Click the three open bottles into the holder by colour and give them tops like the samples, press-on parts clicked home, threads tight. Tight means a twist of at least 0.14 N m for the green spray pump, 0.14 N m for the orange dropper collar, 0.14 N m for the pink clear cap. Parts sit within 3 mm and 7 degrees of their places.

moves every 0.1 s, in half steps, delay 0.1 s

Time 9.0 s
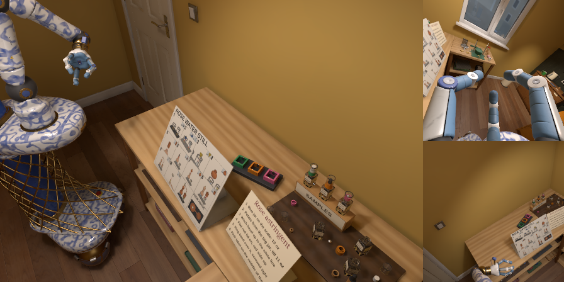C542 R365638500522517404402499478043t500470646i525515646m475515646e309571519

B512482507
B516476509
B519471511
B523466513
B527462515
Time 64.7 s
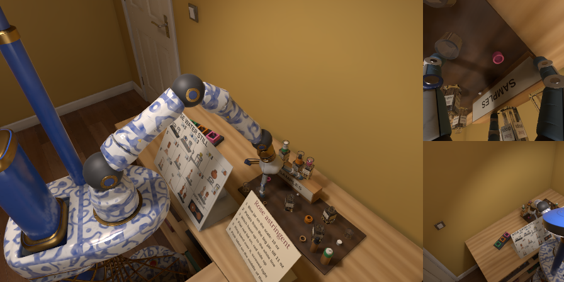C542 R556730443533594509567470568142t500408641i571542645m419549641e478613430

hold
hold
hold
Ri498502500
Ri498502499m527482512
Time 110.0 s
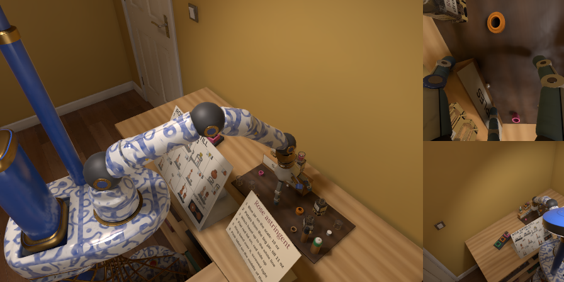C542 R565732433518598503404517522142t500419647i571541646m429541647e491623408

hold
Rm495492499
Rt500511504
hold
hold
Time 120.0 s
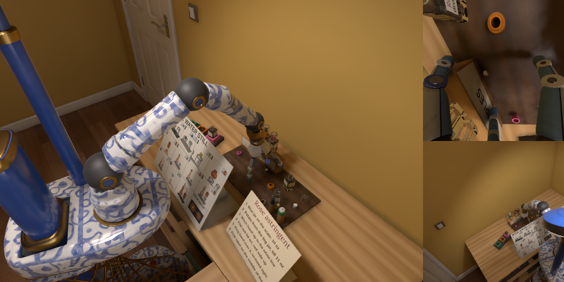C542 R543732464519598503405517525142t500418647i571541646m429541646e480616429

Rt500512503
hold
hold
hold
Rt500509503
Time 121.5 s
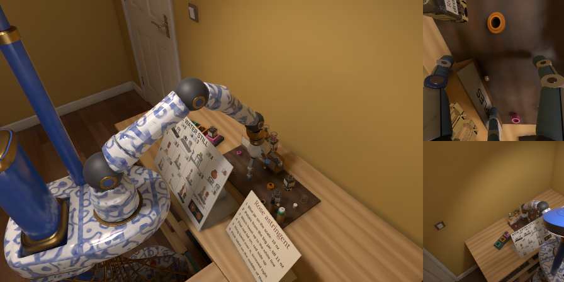C542 R543732464519598503405517525142t500417647i571541646m429541646e480616429

hold
hold
Rt500511503
hold
hold
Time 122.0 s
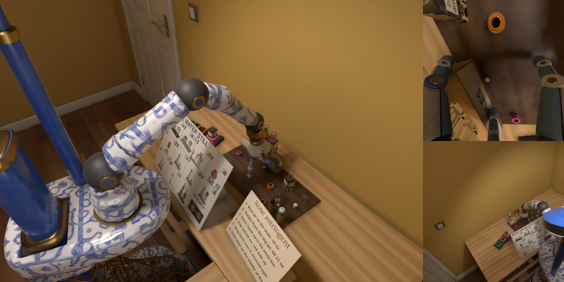C542 R543732464519598503405517525142t500419647i571541646m429541646e480616429

hold
hold
hold
hold
hold
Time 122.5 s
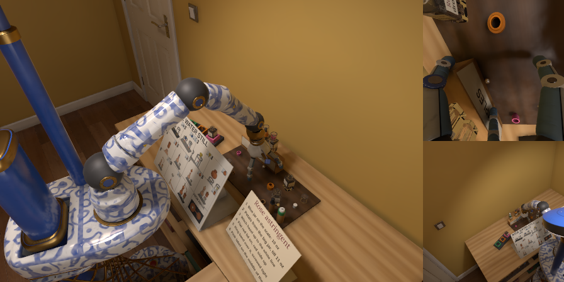C542 R543732464518598503405517524142t500419647i571541646m429541646e480616429

Rt500508504
hold
hold
hold
hold
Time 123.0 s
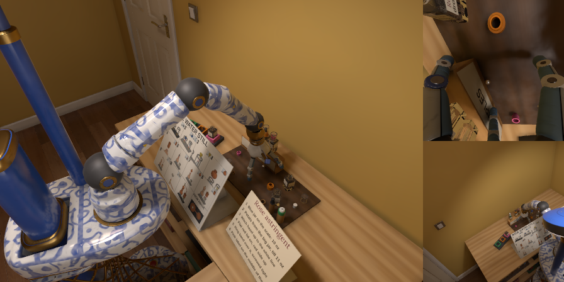C542 R543732464519598503405517524142t500417647i571541646m429541646e480616429

hold
R494506506500498502500
Rt500511503
hold
hold
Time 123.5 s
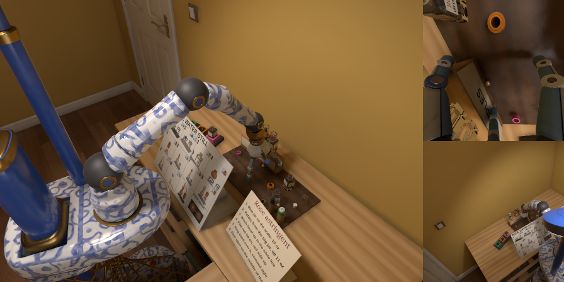C542 R543732464519598503405518525142t500419647i571541646m430541646e480615429

hold
Rm499500500
R494504504
Rm499500501
hold
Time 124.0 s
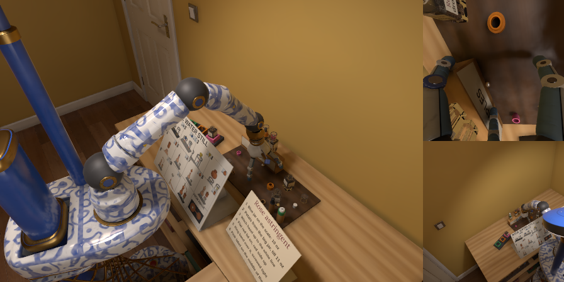C542 R543732464519598503405517525142t500419647i571541646m429542646e480615429

Rt500508503
hold
Rm500499500
hold
hold
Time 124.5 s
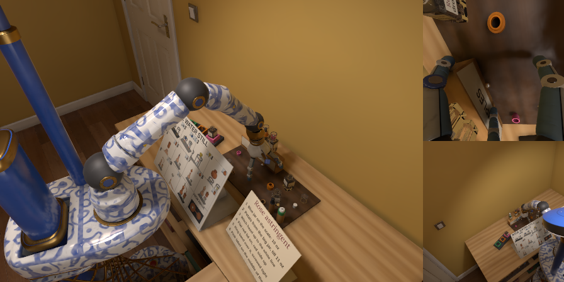C542 R543732464519598503405517525142t500419647i571541646m429541647e480615429

Rt500508503
Rm499499499
hold
hold
Rt500508504
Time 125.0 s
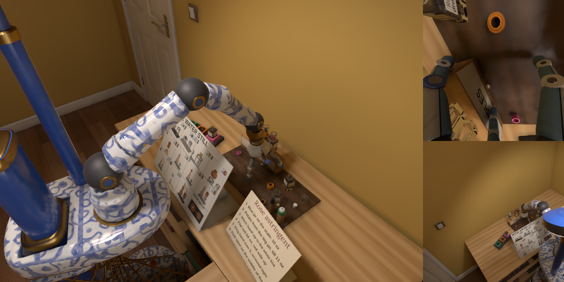C542 R543732464519598503405517525142t500418646i571541646m429541646e480615429

hold
hold
hold
hold
hold
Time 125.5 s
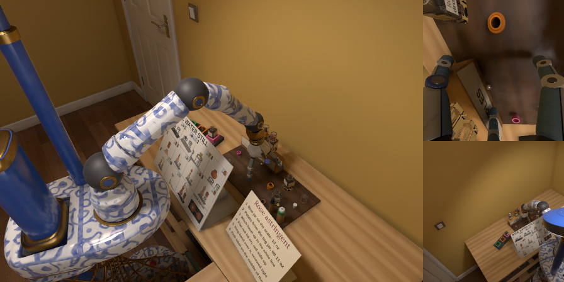C542 R543732464519598503405518525142t500416647i571541646m429541646e480615429

Rt500511503
hold
hold
hold
hold
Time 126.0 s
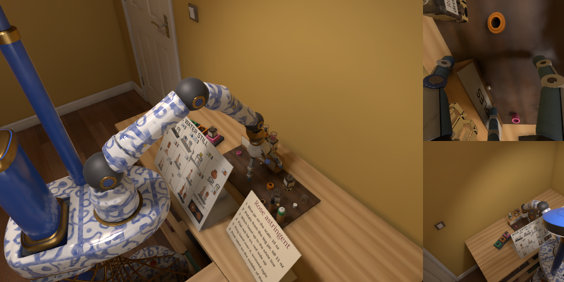C542 R543732464519598503405517525142t500419647i571541646m429541646e480615429

hold
Rt500508503
Rm499500500
hold
Rt500508503
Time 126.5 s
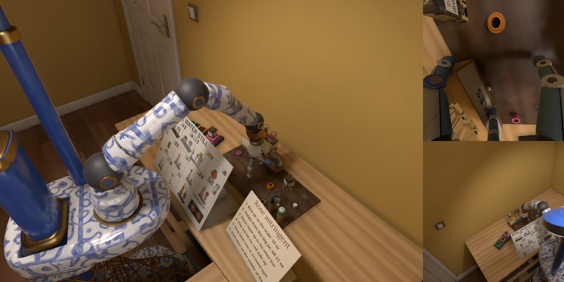C542 R543732464519598503405517525142t500419647i571541646m429541646e480615429

hold
Rm499499500
Rt500508503
hold
hold
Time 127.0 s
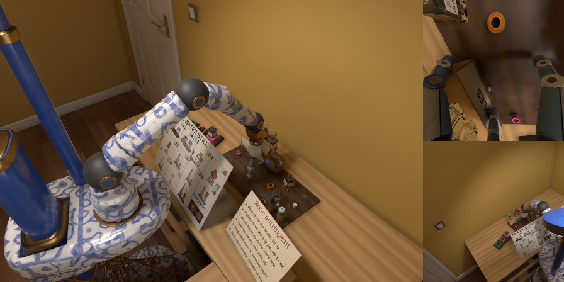C542 R543732464519598503405517525142t500418647i571541646m429541647e480615429

Rt500508503
hold
hold
hold
hold
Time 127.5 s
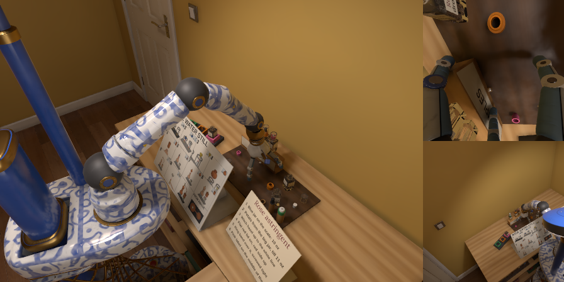C542 R543732464519598503405517524142t500418647i571541646m429541647e480615429

hold
Rt500507503
hold
Rm499500500
hold
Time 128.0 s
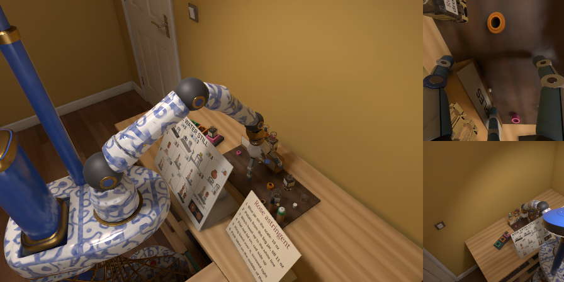C542 R543732464519598503405517524142t500417646i571541646m429541647e480615429

hold
Rt500509504
hold
hold
Rt500510503
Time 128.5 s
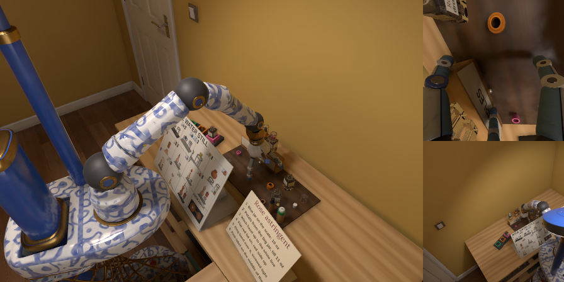C542 R543732464519598503405518525142t500417647i571541646m429541647e480615429

hold
hold
hold
Rm500499500
hold
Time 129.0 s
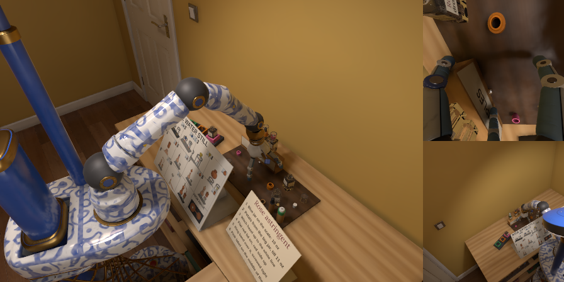C542 R543732464519598503405518524142t500419647i571541646m429541647e480615429

hold
Rm500499499
hold
Rm499499499
Rt500507503m499500500
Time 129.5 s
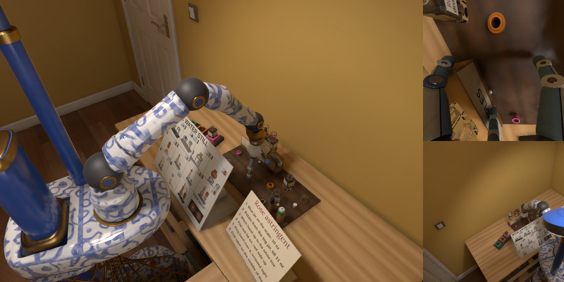C542 R543732464519598503405518525142t500419647i571541646m430541646e480615429

hold
hold
hold
Rt500508503
Rm499500500
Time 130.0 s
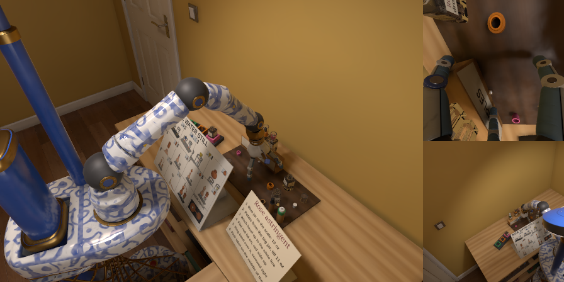C542 R543732464519598503405518525142t500418647i571541646m429541647e480615429

hold
hold
hold
Rt500509503
hold
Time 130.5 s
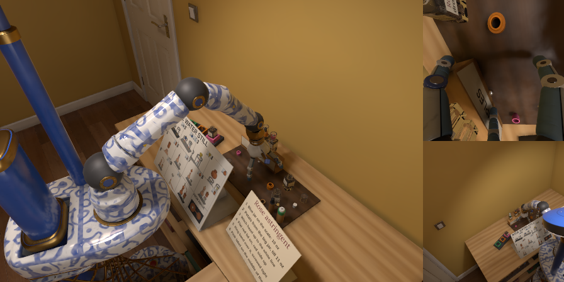C542 R543732464519598503405518524142t500418647i571541646m429541647e480615429

hold
hold
hold
Rt500507502
hold
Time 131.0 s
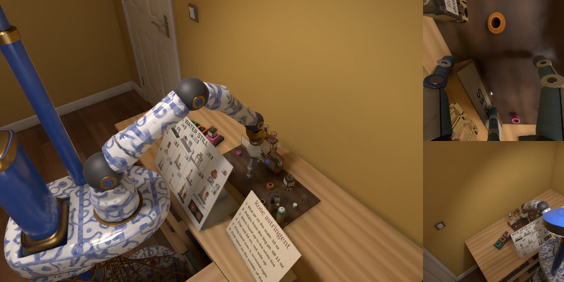C542 R543732464519598503405518524142t500419647i571541646m429541647e480615429

hold
hold
hold
Rt500506503
hold
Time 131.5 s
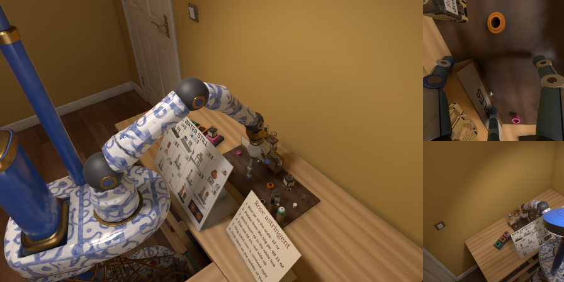C542 R543732464519598503405517524142t500419646i571541646m429541647e480615429

hold
hold
hold
hold
hold
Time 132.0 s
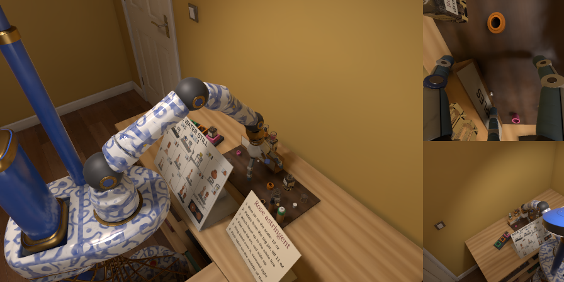C542 R543732464519598503405518524142t500417647i571541646m429541647e480615429

Rt500508503
hold
hold
hold
Rt500508503
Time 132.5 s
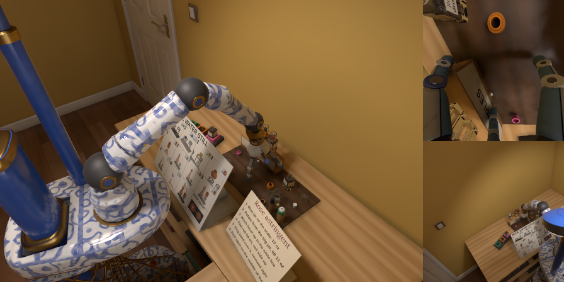C542 R543732464519598503405518524142t500417647i571541646m429541647e480615429

hold
Rt500509503
hold
hold
R498502496t500503501i496498500m503498500
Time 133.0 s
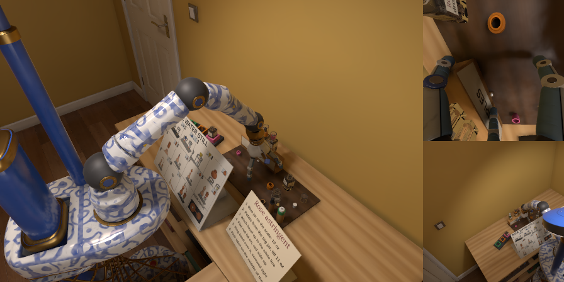C542 R543732464519598503405518524142t500419647i571541646m429541647e480615429

R502500486t500501500i491495500m508495500
R504498480t500499500i489494500m510494500
R506492478i490494500m509495500
R504478484i490494500m509495500
R502466488i490494500m509495500
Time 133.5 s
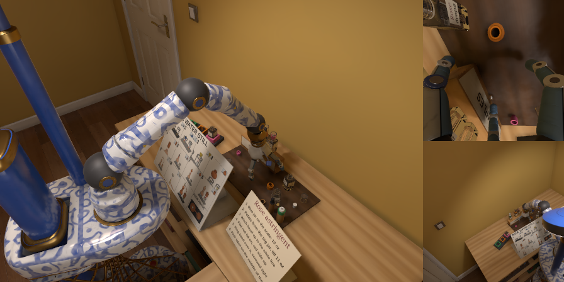C542 R543730460518598503404517524128t500418647i558533647m441534647e480614426

R498456492i490494500m509495500
R498454492i490494500m509495500e484470494
R500454492i490494500m509495500
R502456490i490494500m510494500
R510460482500512502500i490494500m510494500
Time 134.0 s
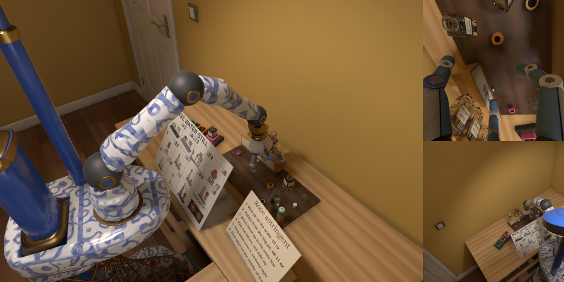C542 R544718458518598503404517524106t500418647i543524647m455526647e477606423

R516466474502524504500i490494500m510494500
R523472468502532504500i490494500m510494500
R529478464502534504500i490494500m511494500
R531482467502536504500i495498500m511494500
R530488471502536504500i495498500m505497500
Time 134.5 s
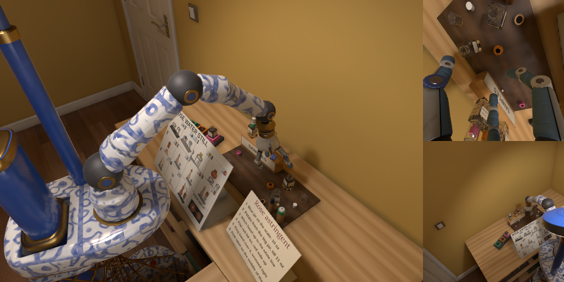C542 R550711450515599500414513549084t500418647i529517647m470517647e478606420

R526492478502536504500t500503500i499499500m501499499
R520496486504538502500t500516501i491495497m507496497
R518500492504538502500t500510500i498499500m502499500
R518500492502538504500t500511499
R518500494502538504500t500510499
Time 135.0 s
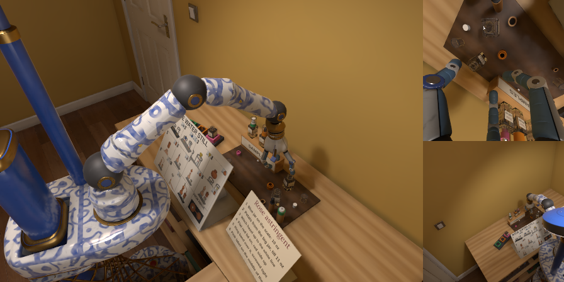C542 R555710446512599498435509575069t500431647i524514646m475515646e480610421

R518502494502538504500t500515499
R518504494504538504500t500517500
R518504492504538504500t500516500
R518502492504538504500t500513500
R518502494502538504500t500512500
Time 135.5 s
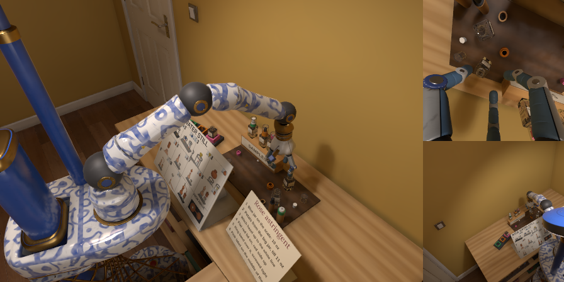C542 R560711444507600498464505593054t500454647i525515647m474515647e484616422

R518504494502538504500t500512500
R520504494502538504500t500512500
R518502492504538504500t500504499i495497498m506497498
R518502492504538504500t500508497i488493495m513492495
R518502494504538502500t500501500i501500500m500499500
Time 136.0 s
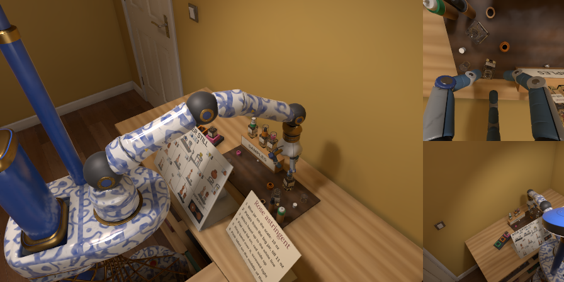C542 R564712442502600499498501600038t500467646i521512645m479512645e488624421

R518506496502536502500t500506499i497498499m503498499
R514510496502532504500t500500502i508504503m492505503
R512514494502526504500i505503502
R508520496t500499501
R504522498500504500500m498501500
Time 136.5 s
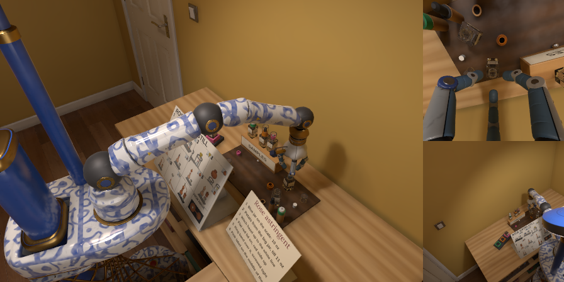C542 R568715441499600500523500597043t500470647i525514647m475515647e492633420

R502514500
hold
R500500500
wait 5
R498510500t500505500i495497500m504498500
R498520498500500498500
